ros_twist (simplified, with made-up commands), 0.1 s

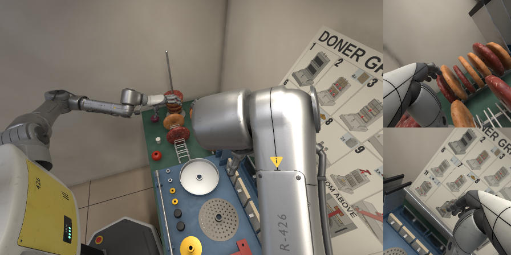R 620 -170 511, 0 0 -100, 100 0 0, 104, tips 9 -10 133, 25 112 135, 7 113 135, -11 113 131. L 607 423 175, 38 -8 -92, -90 18 -39, 104, tips 6 34 119, 25 -136 119, 6 -136 119, -11 -136 115. Base. Camera 400 -318 899, 28 60 -75, 88 -46 -4

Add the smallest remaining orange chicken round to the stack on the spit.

right_twist: {linear: {x: 0.000, y: 0.000, z: 0.000}, angular: {x: 0.00, y: 0.00, z: 0.00}}
right_gripper: {position: 0.104}
right_thumb: {thumb_x: 0.000, thumb_y: 0.000, thumb_z: 0.000}
right_index: {index_x: 0.000, index_y: 0.000, index_z: 0.000}
right_middle: {middle_x: 0.000, middle_y: 0.000, middle_z: 0.000}
right_ring: {ring_x: 0.000, ring_y: 0.000, ring_z: 0.000}
left_twist: {linear: {x: 0.020, y: -0.002, z: -0.122}, angular: {x: 0.00, y: 0.00, z: 0.00}}
left_gripper: {position: 0.103}
left_thumb: {thumb_x: 0.000, thumb_y: 0.000, thumb_z: 0.000}
left_index: {index_x: 0.000, index_y: 0.000, index_z: 0.000}
left_middle: {middle_x: 0.000, middle_y: 0.000, middle_z: 0.000}
left_ring: {ring_x: 0.000, ring_y: 0.000, ring_z: 0.000}
cmd_vel: {linear: {x: 0.000, y: 0.000}, angular: {z: 0.00}}
